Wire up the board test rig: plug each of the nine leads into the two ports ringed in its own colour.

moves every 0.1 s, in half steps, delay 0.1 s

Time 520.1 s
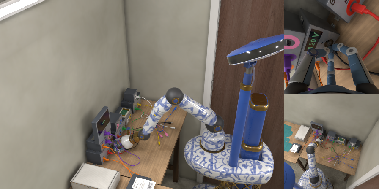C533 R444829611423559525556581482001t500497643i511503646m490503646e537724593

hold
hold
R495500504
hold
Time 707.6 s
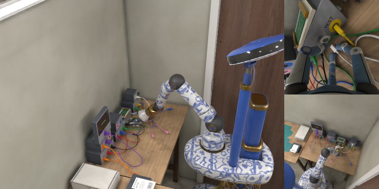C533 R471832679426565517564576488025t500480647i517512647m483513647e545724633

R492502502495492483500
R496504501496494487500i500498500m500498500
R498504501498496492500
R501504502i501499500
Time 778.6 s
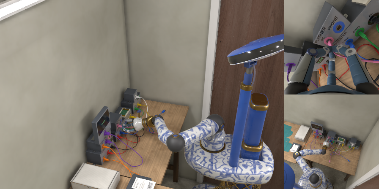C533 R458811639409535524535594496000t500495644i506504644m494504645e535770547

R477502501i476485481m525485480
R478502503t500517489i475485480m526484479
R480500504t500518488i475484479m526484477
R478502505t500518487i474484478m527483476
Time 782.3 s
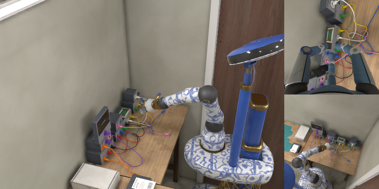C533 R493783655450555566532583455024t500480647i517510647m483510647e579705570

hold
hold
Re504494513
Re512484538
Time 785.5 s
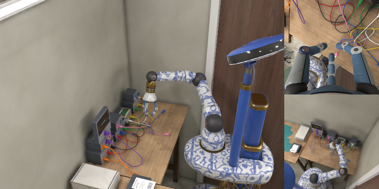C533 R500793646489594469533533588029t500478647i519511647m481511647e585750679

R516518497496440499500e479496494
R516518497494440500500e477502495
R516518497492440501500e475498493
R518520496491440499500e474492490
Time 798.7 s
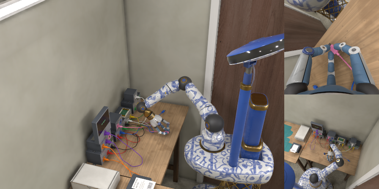C533 R530829646565576492425566509013t500488644i515507646m486506646e562751671

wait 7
R500498500
hold
hold
hold
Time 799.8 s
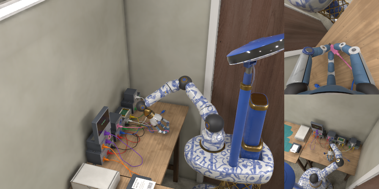C533 R530827646565575492425566509013t500488644i515507646m486506646e562750670

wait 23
R498496492500504500500
R493492485501506502500e498490492
R490492476501512504500e499486492
R490492469502518506500
R489494464501524508500
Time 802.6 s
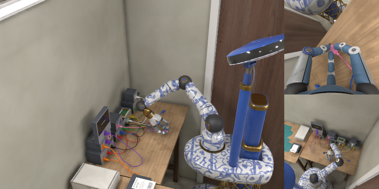C533 R529826643564576489425565513013t500488644i515507646m486506646e562748669

R486494462501528508500
R485494461501530508500
R485496459502530506500
R483496459502530506500
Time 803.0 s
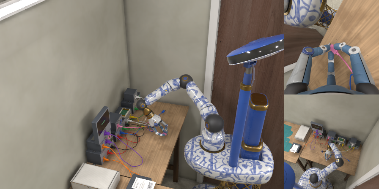C533 R526825635556580479425560528013t500488644i515507646m486505646e563746669

R481496460501530504500e503488495
R481496460499530504500e503486495
R481496460499530503500
R481496460501530502500
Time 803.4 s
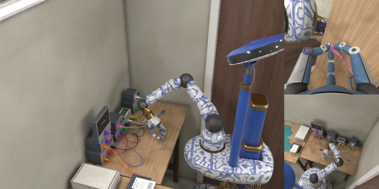C533 R522824626548582469431558544013t500488644i515507646m486505646e564744668

R481496460501530502500
R480496458499532503500e506504505
R480496458498530501500e506514511
R480496458498530501500e505514509
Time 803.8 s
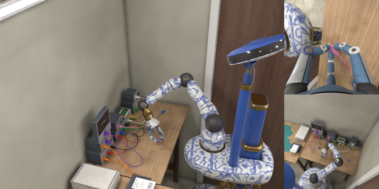C533 R517824617540582460442557558013t500488644i515507646m486505646e564743668

R478496459498530501500e505512509
R478496459498530501500e503516510
R478496457498530501500e500510506
R475496453497532499500
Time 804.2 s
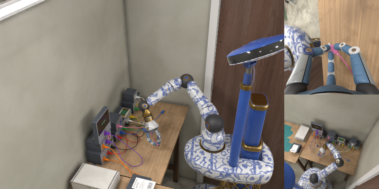C533 R512823608530582451455557569013t500488644i515507646m486505646e564746670

R474496452497530499500e494506500
R472496450496530499500e492516502
R472496450496528499500
R472496450496526499500
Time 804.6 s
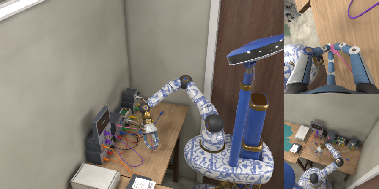C533 R506822598519581445472558576013t500488644i515507646m486505646e562748670

R469498447495524497500
R469498449493520498500
R471498448494516500500
R477498453496512501500
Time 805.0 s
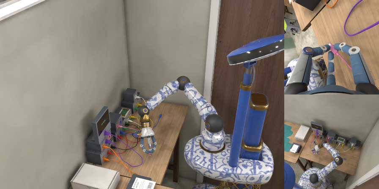C533 R500822587511579440486561578013t500488644i515507646m486505646e558749667

R481500460498510501500e476514491
R485500467e479516494
R490500476
R495500483500502500500
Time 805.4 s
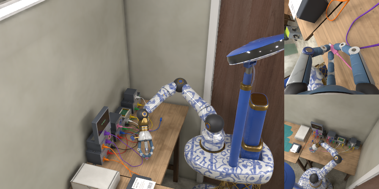C533 R495822579507578438492563577013t500488644i515507646m486505646e553751665

R496500489
hold
hold
hold
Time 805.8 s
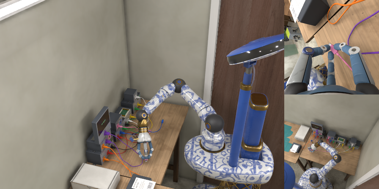C533 R494822576506578438492563577013t500488644i515507646m486505646e551751664

hold
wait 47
Re498520507
Re497548518
Re497568524
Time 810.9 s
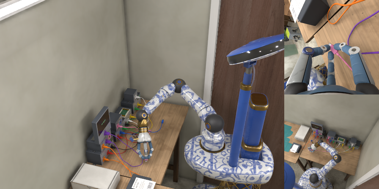C533 R494822576506578438492563578013t500488644i515507646m486505646e551752664

Re497574522
Re495574516
Re497556511
hold
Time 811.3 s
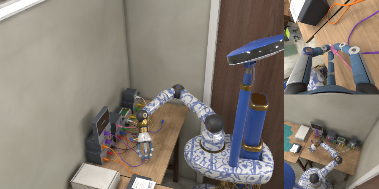C533 R494822576506578437492563577013t500488644i515507646m486505646e550766669

hold
hold
hold
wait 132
R501494508501504502500e509484503
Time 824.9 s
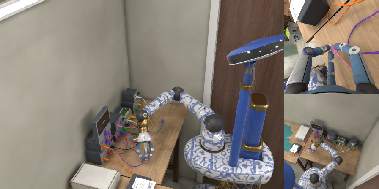C533 R494822576506578437492563577013t500488644i515507646m486505646e550770669

R502490518503508503500e522470510
R502488527508514506500e531460513
R501490531511520507500e538454513
R499492536515528508500e540444508
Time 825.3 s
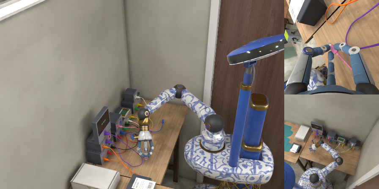C533 R494820579501580439495561579013t500488644i515507646m486505646e554765671

R498494539517532507500e540436502
R495496537519532507500
R495496537518532505500
R491496537518534503500
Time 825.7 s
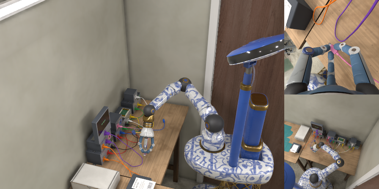C533 R493819587485586451510551585013t500488644i515507646m486505646e562752671

R486496536515536501500
R479498534509538501500
R477498533505538503500
R474498531501538504500
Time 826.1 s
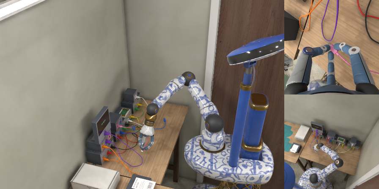C533 R490819595473590465531543585013t500488644i515507646m486505646e567739667

R471498528499538504500
R469500527496538508500
R466500525495538510500
R465500522493536511500
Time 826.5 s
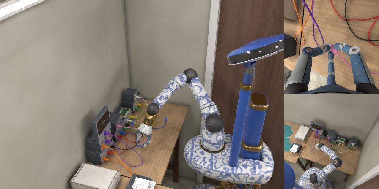C533 R484818602462588473552545573013t500488644i515507646m486505646e568732662

R462500520493536511500
R462502518493536513500
R464500518494536514500
R465500515492536513500
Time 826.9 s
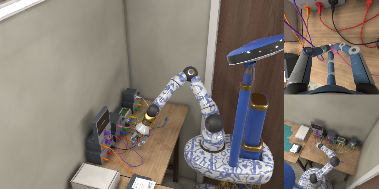C533 R476819606449584481565552555013t500488644i515507646m486505646e567724655

R464502513491536511500
R464502511492538509500
R465502509492538509500
R464500507490538509500
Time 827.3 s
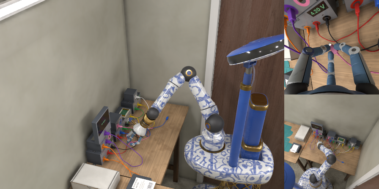C533 R468819609439578490572560535013t500488644i515507646m486505646e563721648

R466502505490538509500
R466504500490538507500
R466506498489538506500e460526492
R465508496489536504500
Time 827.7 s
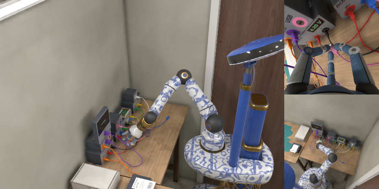C533 R461820611433574502574566510013t500488644i515507646m486505646e556728651

R465508494489536504500
R465510494489532504500
R465512494490528503500
R468514493494520502500m505499498
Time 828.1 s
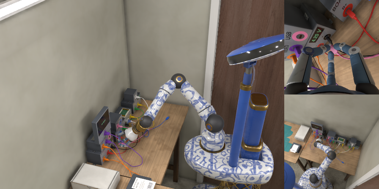C533 R453821610433573513572568486013t500488644i515506646m487506646e548733648

R473514494496512501500
R480510496499506503500
R487506498
R493504498
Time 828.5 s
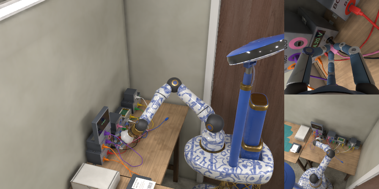C533 R448824610434573518569568477013t500488644i515506646m487506646e542738646

hold
hold
hold
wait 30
R494500502502504499500
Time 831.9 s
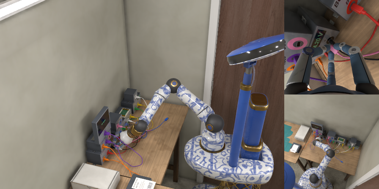C533 R447825609434573518569569477013t500488644i515506646m487506646e541739646

R491502505504506499500
R489504504503506497500
R491506505503508497500
R493506504
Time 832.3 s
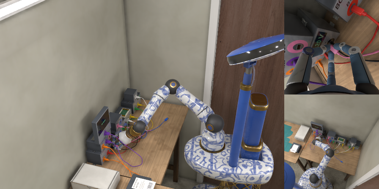C533 R445825610435573522569568475013t500488644i515506646m487506646e539740644

R496506501503502501500
R498506501501500504500
R500506500502500508500e496514508
R500504500502500508500e495520512
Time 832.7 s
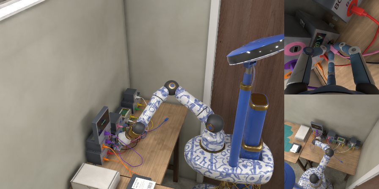C533 R444827611435572524568569475013t500488644i515506646m487506646e537741643

R500502500502500506500e498518513
R500502500e499512509
hold
hold
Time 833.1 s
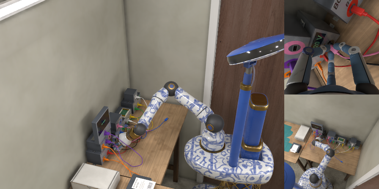C533 R444827611432569525565572476013t500488644i515505646m487506646e537744645

hold
hold
hold
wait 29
R500502500499500504500t500496502i499503501m499502501
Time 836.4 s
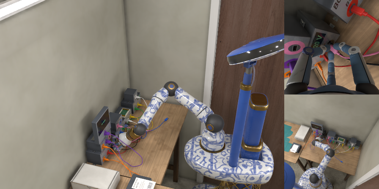C533 R444827611432569525565572476013t500488644i515505646m487506646e537745645

R502504499499500509500m499503501
R503504501502502512500t500497502i498504501
R503504501504502513500m500502501
R502506499505500515500i497503500
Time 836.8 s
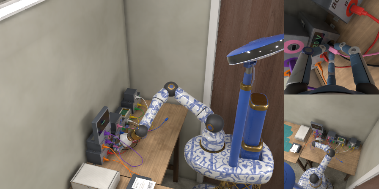C533 R444828611428565526560576476018t500484646i515508647m485508647e537746646

R502508499505500517500m501501500
R502508499506500519500i497502500m502500500
R502508499506500519500m503499499
R502508499505500517500i497501499
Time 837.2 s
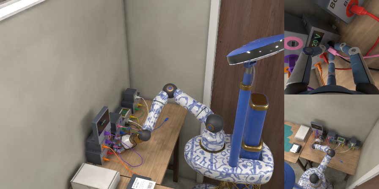C533 R445829611421554528550584480019t500484647i515509647m484509648e536749647

R502506499506502513500i497500499m503499499
hold
R500502500501500504500i498498499m502499499
Re499498496
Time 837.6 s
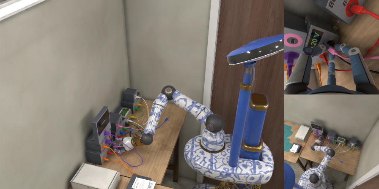C533 R445830610417547530544588482017t500484647i513510647m486509647e534753647

Ri499498499
Ri499498499
hold
Ri500498499m501499499
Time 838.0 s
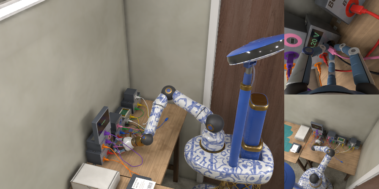C533 R445830611417547530543588482016t500484647i513509647m487508647e534752646

Ri500498499
R502500499i500498499
R504500499501498502500
R506500500501494502500t500501499
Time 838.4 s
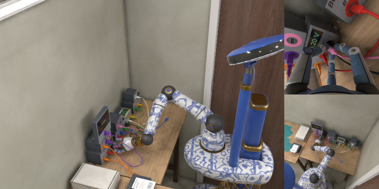C533 R445830611417547530543588482016t500484647i513508646m487508646e534752646

R507500502503488501500
R507500502504482501500
R505500503505478503500
R506502505503478503500
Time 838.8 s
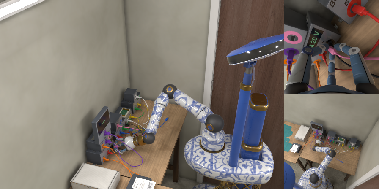C533 R446830610414545522544589489016t500484646i514508646m487508646e536752649

R504500505503482501500t500502500i500498500m500499500
R503500503503490501500
R501500502502496499500
R500500500500498500500i499499500m501500500
